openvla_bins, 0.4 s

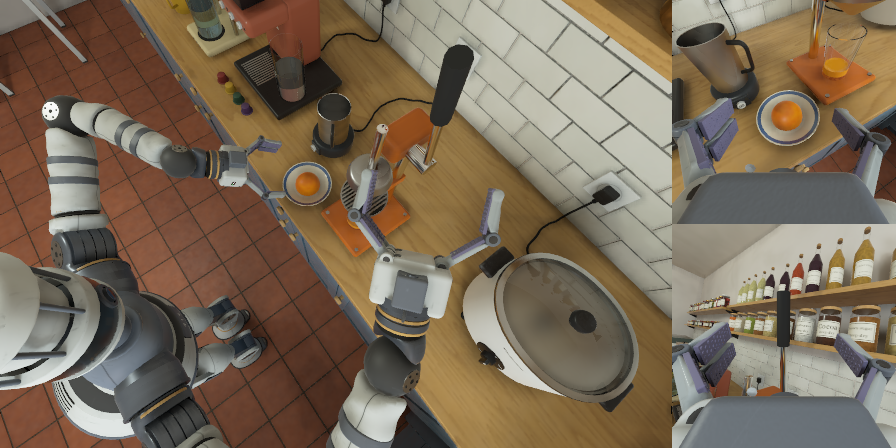R 103 -49 332, 15 -97 -20, 96 19 -21, 120. L -139 -135 771, 84 -1 54, 15 96 -21, 116. Camera 806, 3 -33 -94

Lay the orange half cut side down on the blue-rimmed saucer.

128 128 128 128 128 128 255 127 128 127 129 128 127 255
